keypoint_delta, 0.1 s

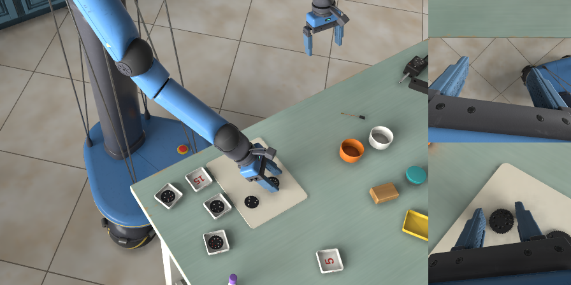R 217 1320 788, 67 73 -15, -22 0 -98, 49. L 383 1191 1206, 17 97 -19, -92 9 -37, 94. Base. Camera 1342, 3 82 57, 100 -3 0

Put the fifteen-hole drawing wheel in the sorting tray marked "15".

R500501500499501496501501504 L500500500 B500500500
